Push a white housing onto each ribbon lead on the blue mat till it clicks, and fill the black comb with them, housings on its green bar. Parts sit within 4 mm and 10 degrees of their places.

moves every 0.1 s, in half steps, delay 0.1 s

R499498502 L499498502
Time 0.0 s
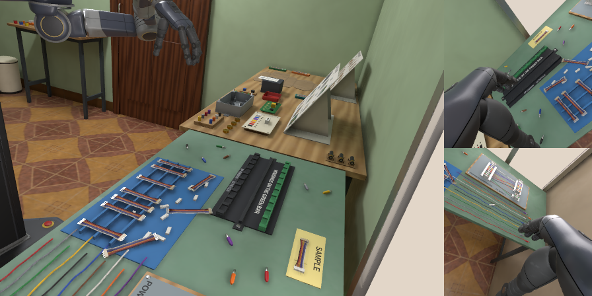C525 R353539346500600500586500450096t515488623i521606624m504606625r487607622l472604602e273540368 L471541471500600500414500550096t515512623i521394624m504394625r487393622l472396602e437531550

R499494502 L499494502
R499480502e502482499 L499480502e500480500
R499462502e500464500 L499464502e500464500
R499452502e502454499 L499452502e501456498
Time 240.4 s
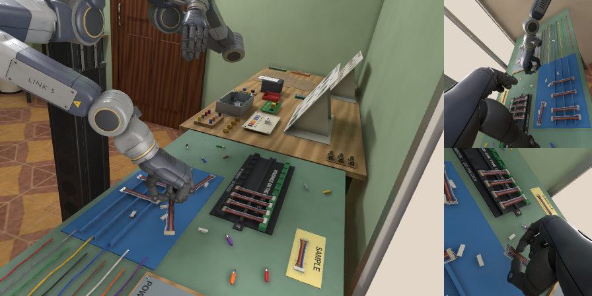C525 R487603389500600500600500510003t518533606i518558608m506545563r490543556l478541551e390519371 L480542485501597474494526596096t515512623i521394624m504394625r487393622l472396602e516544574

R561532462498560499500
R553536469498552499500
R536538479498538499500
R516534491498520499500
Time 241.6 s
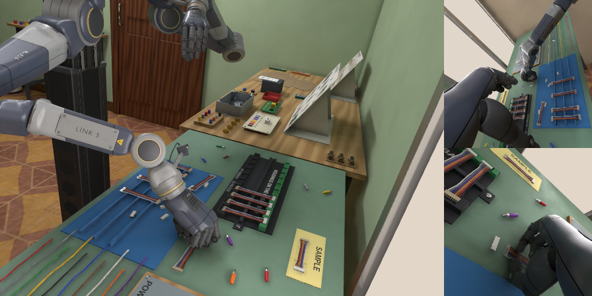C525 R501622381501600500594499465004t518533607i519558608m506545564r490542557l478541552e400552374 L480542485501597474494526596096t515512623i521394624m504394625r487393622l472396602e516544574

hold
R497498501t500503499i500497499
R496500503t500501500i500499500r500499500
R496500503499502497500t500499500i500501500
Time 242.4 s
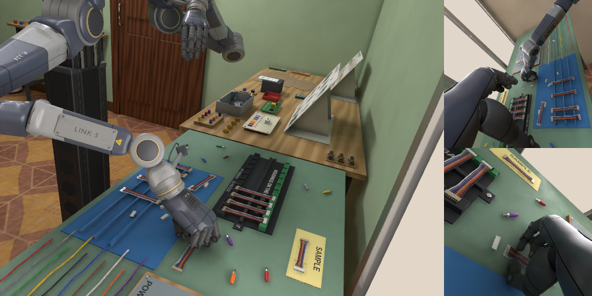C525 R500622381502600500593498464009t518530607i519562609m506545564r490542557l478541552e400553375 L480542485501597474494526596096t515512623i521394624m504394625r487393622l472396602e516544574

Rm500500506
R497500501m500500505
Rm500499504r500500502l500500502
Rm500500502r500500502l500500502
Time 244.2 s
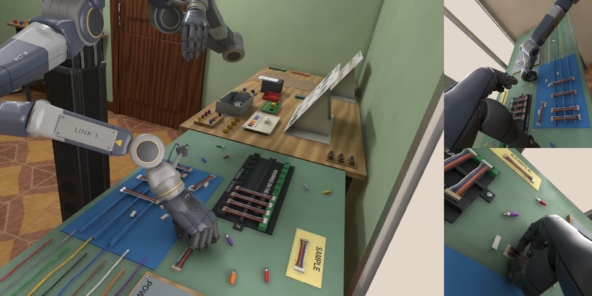C525 R500623381502600500593498464003t518533606i519559608m506544571r490540563l479539557e400553375 L480542485501597474494526596096t515512623i521394624m504394625r487393622l472396602e516544574

Rt500510495i501489495m500500497r500500497l500501498
R500496500t501509495i502490495m500500497r500500497l500500498
Rt500506497i501493497m500500497l500500498
R501496503499498502500t500504497i501495497m500500497r500501497l500501498
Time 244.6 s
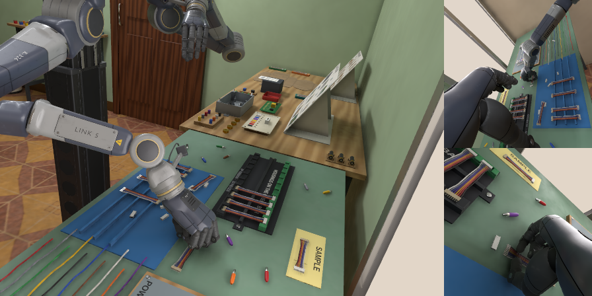C525 R500622381502600500593498464003t518533607i519558608m506544567r490540559l479540554e400553374 L480542485501597474494526596096t515512623i521394624m504394625r487393622l472396602e516544574

R500498504495498504500t500504498m500500497l500501498
R500498504487500507500i501496498m500501498
R500498504477500508500t500503498r499502499
R502498505475500509500m500500501r499502500
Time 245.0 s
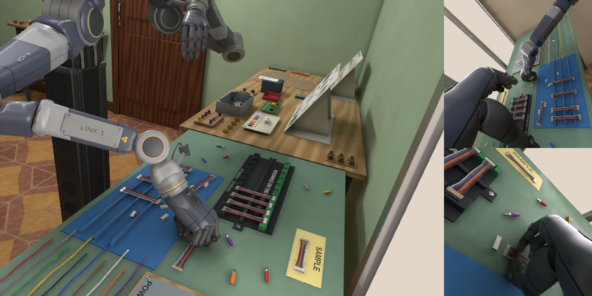C525 R500622381498600493594500465003t518533607i518558608m506545563r490541557l479541552e402553374 L480542485501597474494526596096t515512623i521394624m504394625r487393622l472396602e516544574

R502498505478500507500l500500501
R499498502488500505500
Rm500500501r500500501
hold
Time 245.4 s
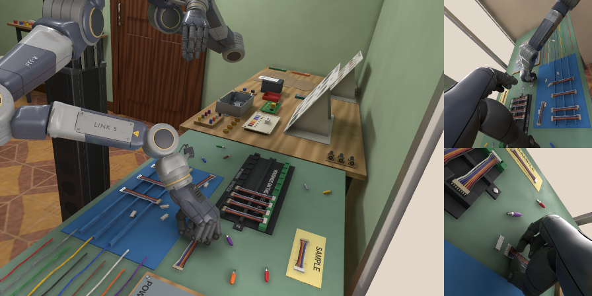C525 R501622381493598480594500465003t518533607i519558608m506544564r490542557l478541552e406556374 L480542485501597474494526596096t515512623i521394624m504394625r487393622l472396602e516544574

R499500502
R500500504498498499500
R502500508498494499500
R506500510501490498500
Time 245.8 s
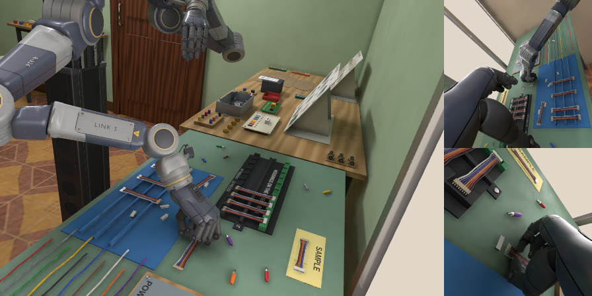C525 R501622382493598480594499466003t518533607i519558608m506544565r490542558l478541553e406556374 L480542485501597474494526596096t515512623i521394624m504394625r487393622l472396602e516544574

R506498510500488500500
R503498511500490500500
R502500508
R500500504
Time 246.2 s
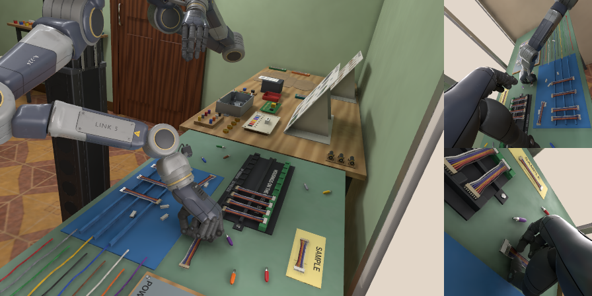C525 R502622384495598480596499473003t518533607i519558608m506544565r490542558l478541553e407554374 L480542485501597474494526596096t515512623i521394624m504394625r487393622l472396602e516544574

R500498504
hold
hold
R498498504
hold
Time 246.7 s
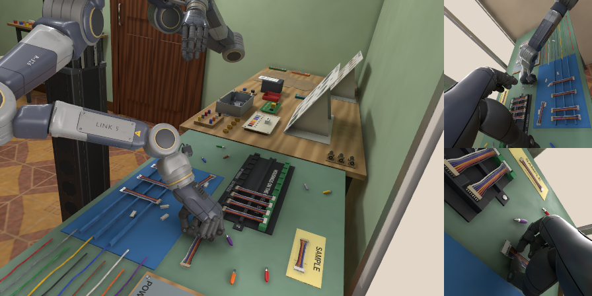C525 R502622384495598480596499473003t518533607i519558608m506544565r490542558l478541553e407555374 L480542485501597474494526596096t515512623i521394624m504394625r487393622l472396602e516544574

R498498504
hold
R500498504
hold
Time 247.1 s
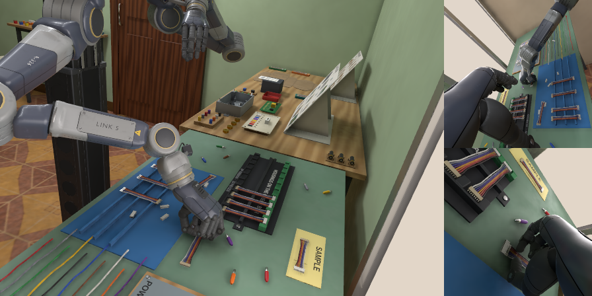C525 R502622385495598480596499473003t518533607i519558608m506544565r490542558l478541553e407555374 L480542485501597474494526596096t515512623i521394624m504394625r487393622l472396602e516544574

hold
R498498504
hold
R498498504
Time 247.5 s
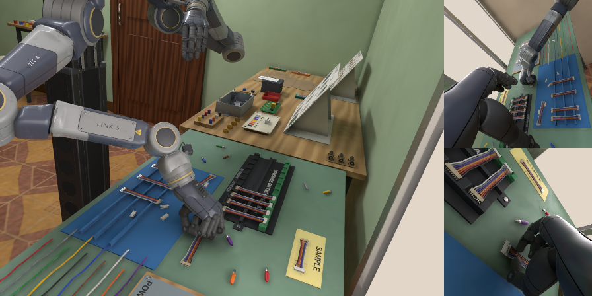C525 R502622385495598480596499473003t518533607i519558608m506544565r490542558l478541553e408555374 L480542485501597474494526596096t515512623i521394624m504394625r487393622l472396602e516544574

hold
R501498503
R501498503
R498498504
R498498504
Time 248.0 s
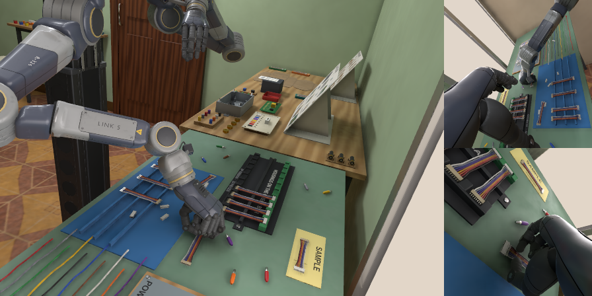C525 R503622386495598480596499473003t518533607i519558608m506544565r490542558l478541553e408555374 L480542485501597474494526596096t515512623i521394624m504394625r487393622l472396602e516544574

R498498504
R500498504
R500500504
hold
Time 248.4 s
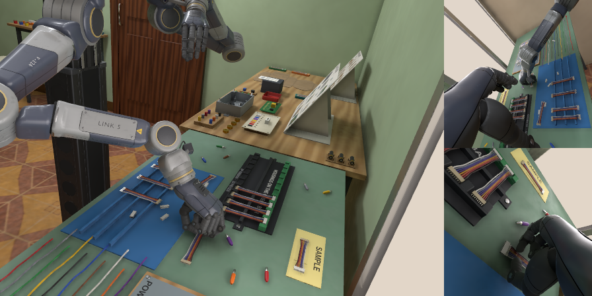C525 R503621386495598480596499473003t518533607i519558608m506544565r490542558l478541553e408555374 L480542485501597474494526596096t515512623i521394624m504394625r487393622l472396602e516544574

R499500502
hold
hold
R502500510500502500500
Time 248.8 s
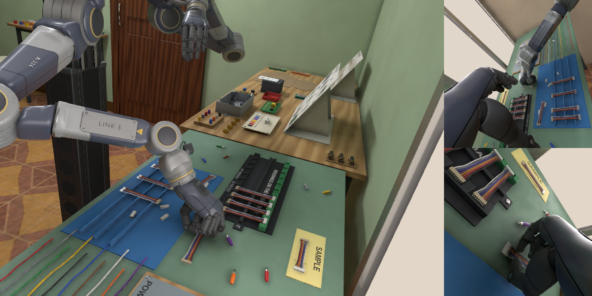C525 R503622387495598480596499473003t518533607i519558608m506544565r490542558l478541553e408556374 L480542485501597474494526596096t515512623i521394624m504394625r487393622l472396602e516544574

R504500518501504498500
R507498522
R507498522503504499500e517506502
R507500522503504499500
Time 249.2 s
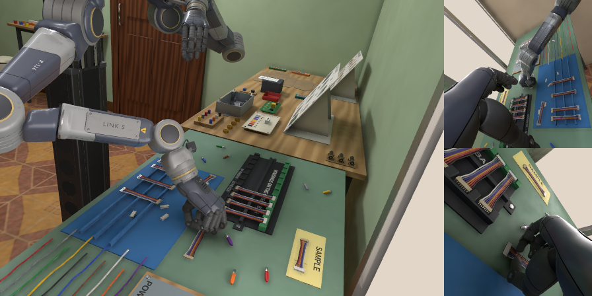C525 R504622391495598481595499470003t518533607i519558608m506544565r490542558l478541553e411558375 L480542485501597474494526596096t515512623i521394624m504394625r487393622l472396602e516544574

R507500522501504498500
R505498521501504498500
R505498521503504499500
R507498522
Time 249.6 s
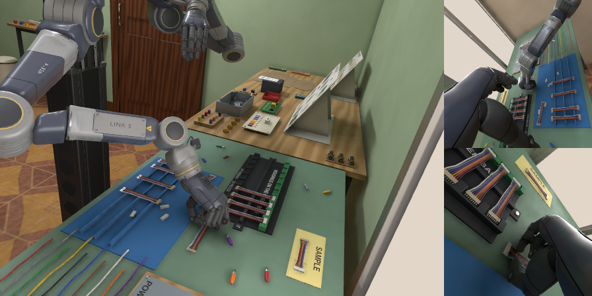C525 R506622395496598482595499468003t518533607i519558608m506544565r490542558l478541553e412560376 L480542485501597474494526596096t515512623i521394624m504394625r487393622l472396602e516544575

R507500522501504498500
R504500518
R502498513
R501498507
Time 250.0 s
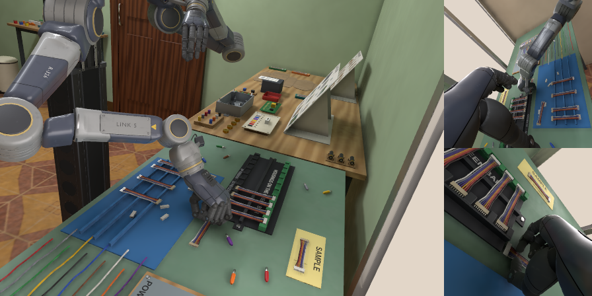C525 R507622399496599483594498466003t518533607i519558608m506544565r490542558l478541553e415563378 L480542485501597474494526596096t515512623i521394624m504394625r487393622l472396602e516544575

R498500504500502500500
hold
hold
Rt500502499i500497498
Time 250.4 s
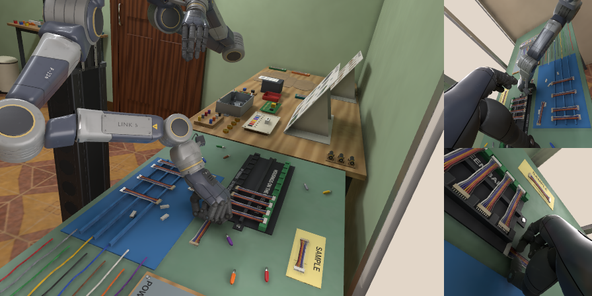C525 R507622399496599483594498465003t518533607i519558608m506544565r490542558l478541553e416564378 L480542485501597474494526596096t515512623i521394624m504394625r487393622l472396602e516544575

Rt500501500i500499500
Rt500499500i500501500
Rt500498500i500502500
hold
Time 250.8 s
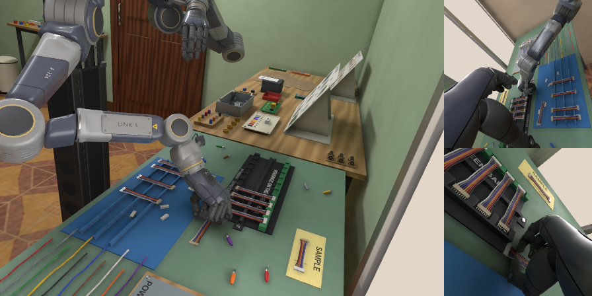C525 R507622399496599483594498465004t518533607i518559608m506544565r490542558l478541553e416564378 L480542485501597474494526596096t515512623i521394624m504394625r487393622l472396602e516544575

Rt500500499i500503500m500499504r500498503l501498502
R500498500503500499500t500501500i500502500m500500506r500499505l500499504
R498500499512500495500m500500506
R496502498520500492500m500500505r500500503l500500503
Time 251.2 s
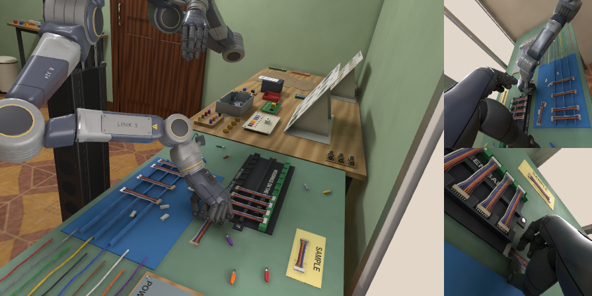C525 R507622399496599485594498465006t518532606i518562608m506544570r490541562l478540555e415564378 L480542485501597474494526596096t515512623i521394624m504394625r487393622l472396602e516544575

R494502494520500492500r500500502
R494500490517500493500m500500502r500500502l501500502
Rr500500502
R499500497
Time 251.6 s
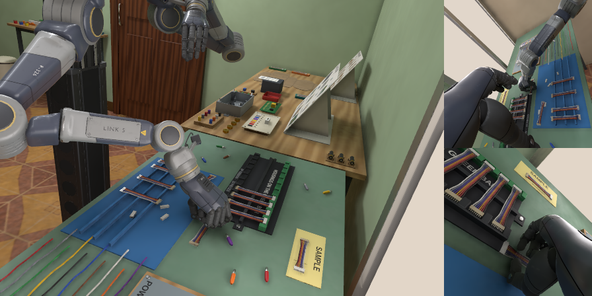C525 R507622398501600499593498465005t518532607i518562608m506544574r490541564l478540558e409563378 L480542485501597474494526596096t515512623i521394624m504394625r487393622l472396602e516544575

Rr500499501l500499501
hold
Rt500504500i500496500
R497502501t500505500i500495500
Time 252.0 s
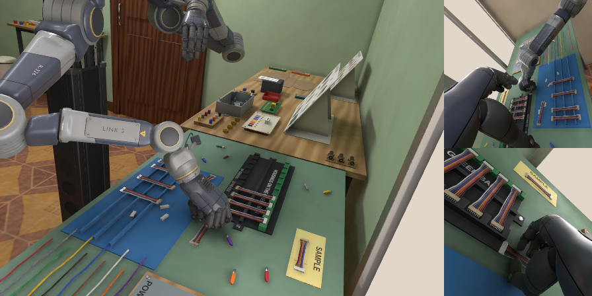C525 R507623398501600499594498465005t518533607i518562608m506544574r490540566l478539559e408562378 L480542485501597474494526596096t515512623i521394624m504394625r487393622l472396602e516544575

R497504501i500495500
R497506501t500501498i500497498
Rt501509494i502490494m500500498r500501498l501501498
Rt502517489i504483489m500500497r500500497
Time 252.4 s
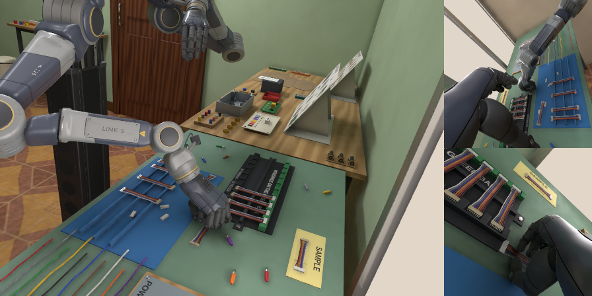C525 R507623398502600499594498465002t518534606i518559608m506544574r490540566l478539559e408563378 L480542485501597474494526596096t515512623i521394624m504394625r487393622l472396602e516544575

Rt502519488i504482488m500500497r500500497l501501497
Rt502520488i504481488m500500497r500500497
Rm500500497r500500497l500500498
Rm500500497r500500497l500500498
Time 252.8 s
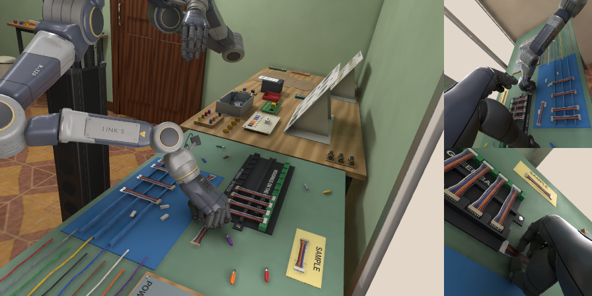C525 R507623398502600499594498465002t518535606i519559607m506544570r490540562l479540556e408563378 L480542485501597474494526596096t515512623i521394624m504394625r487393622l472396602e516544575

Rm500500497r500500497l500500498
hold
Rm500500497r500501497l500501498
hold
R498506504
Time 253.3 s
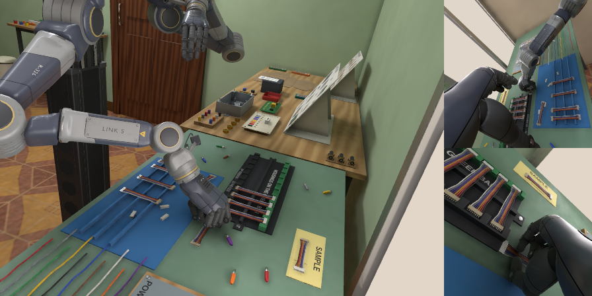C525 R507623398502600499594498465002t518535606i519559607m507544566r490540559l478540553e408563378 L480542485501597474494526596096t515512623i521394624m504394625r487393622l472396602e516544575

R499506506m500501498r500501499l500501498
R500506509
R501508512
R501506514t503520488r499501499
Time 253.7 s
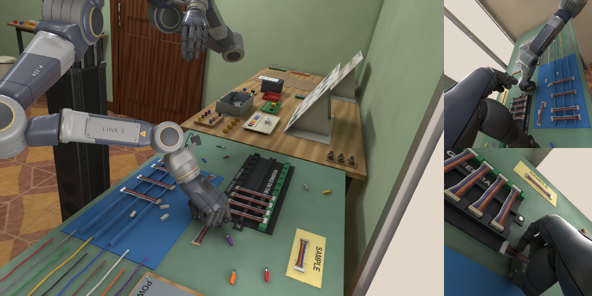C525 R507623398502600499593498464002t517535606i519559608m507545563r490542557l478542551e408563379 L479542485501597474494526596096t515512623i521394624m504394625r487393622l472396602e516544574

R503506515
R504508518
R505506521503498499500
R506506523
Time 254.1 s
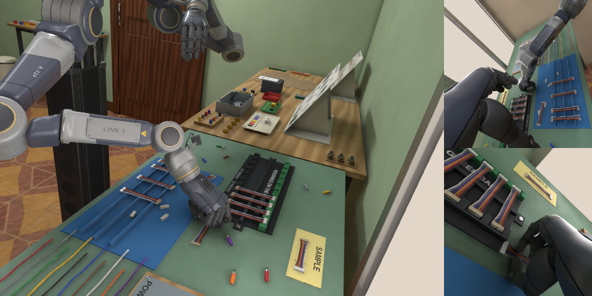C525 R507623398502600498593498464002t517535606i518559608m507545563r489542556l478542551e409564379 L479542484501597474495526597096t515512623i521394624m504394625r487393622l472396602e516544574

R506506523
R506506526
R506506526
R507506529
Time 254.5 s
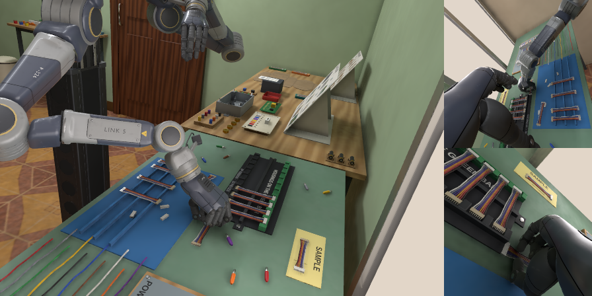C525 R507623399502600499593498464002t515535606i518559608m507545563r489543556l478542551e409564379 L479542484501597474495526597096t515512623i521394624m504394625r487393622l472396602e516544574

R508504532
R507504533
R506504531
R507504533
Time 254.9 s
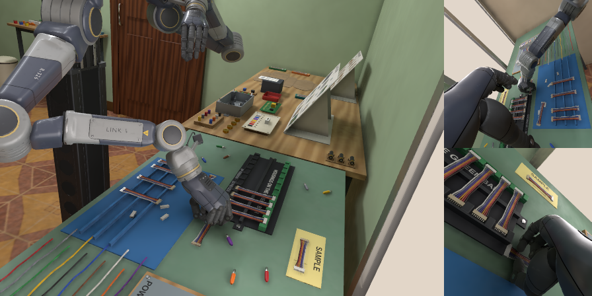C525 R508623400502600498593498464003t514534606i518559608m507545563r489542556l478542551e410565380 L479542484501597474494526597096t515512623i521394624m504394625r487393622l472396602e516545575

R507504533
R507504533
R509504534
R508504536
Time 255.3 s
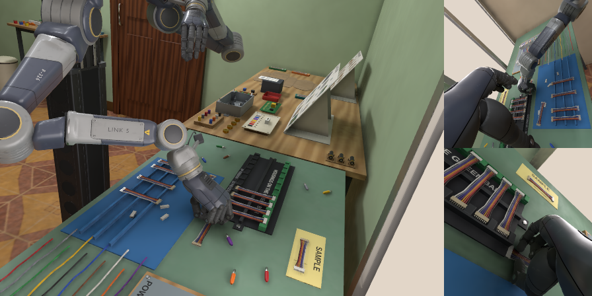C525 R508623401502600498593498463003t512534607i518559608m507545563r489542556l478542551e411565380 L479542484501597475494526597096t515512623i521394624m504394625r487393622l472396602e516545575

R508504536
R507504538
R509504539
hold
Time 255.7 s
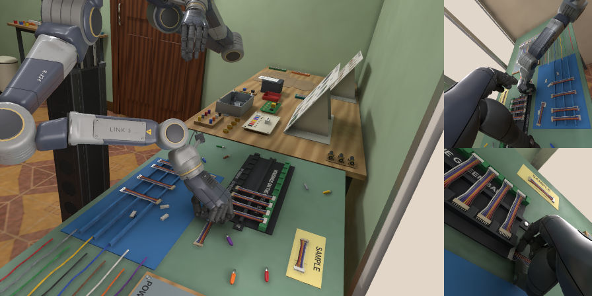C525 R509622402502600498593498463003t511534607i518559608m507545563r489542556l478542551e412566380 L479542484501597475495526597096t515512623i521394624m504394625r487393622l472396602e516545575

R506504535
hold
hold
R504504531
R502502526
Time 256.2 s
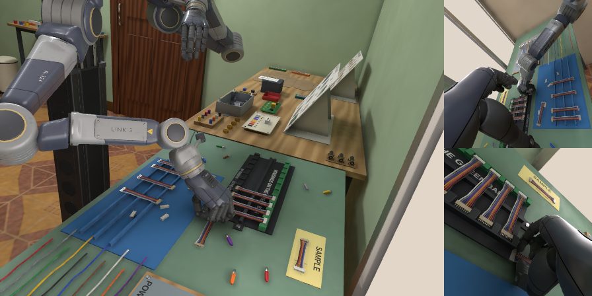C525 R509622402502600498593498463004t509534607i518559608m507545563r489543556l478542551e412566380 L479542484501597475494526597096t515512623i521394624m504394625r487393622l472396602e516545575

R500500521
R499500515
R497500510
R495500504
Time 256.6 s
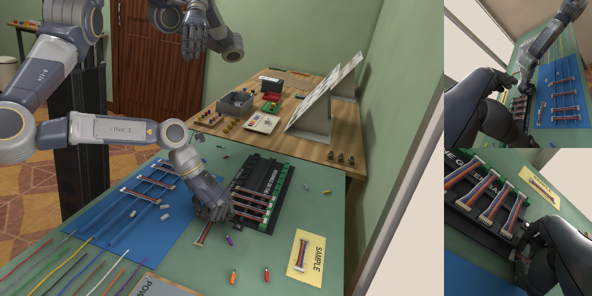C525 R509622402502600499593498464004t510534607i519559608m507545563r489543556l478542551e411566380 L480542485501597474494526596096t515512623i521394624m504394625r487393622l472396602e516545575

R495500502
hold
R499500506t506521486r500501500
hold
